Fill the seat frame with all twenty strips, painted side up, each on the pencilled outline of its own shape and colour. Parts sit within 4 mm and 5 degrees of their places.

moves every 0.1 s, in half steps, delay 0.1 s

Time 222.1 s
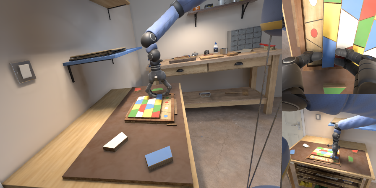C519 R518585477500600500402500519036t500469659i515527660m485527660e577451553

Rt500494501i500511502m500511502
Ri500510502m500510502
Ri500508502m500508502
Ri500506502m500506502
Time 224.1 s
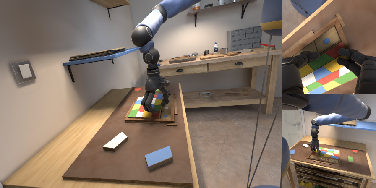C519 R510580415501600500432500427050t500463660i515536661m485536662e532460511

R484496371500440502500e433506390
R486496371500440502500e439506386
R486498371500440502500e445506384
R486498371500440500500e449500381
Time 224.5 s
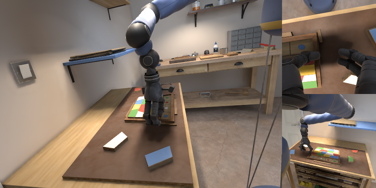C519 R506580388500600500471501404050t500463660i515536661m485536662e518461485

R486498373500442500500e446466372
R485500375500442502500e454464373
R487504387500448502500e469482390
R491510409498458500500
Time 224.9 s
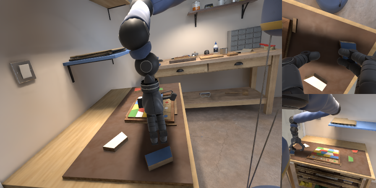C519 R503581361500600501515501401050t500463660i515536661m485536662e508456458

R496510440498472500500
R498508468498484502500
R501504486500494502500
R502502494500498500500
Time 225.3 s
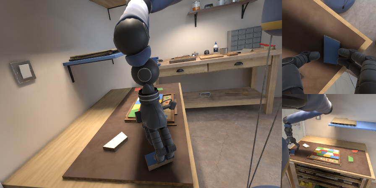C519 R501584350500600500533500406050t500463660i515536661m485536662e507457449

hold
hold
hold
hold
R506504496
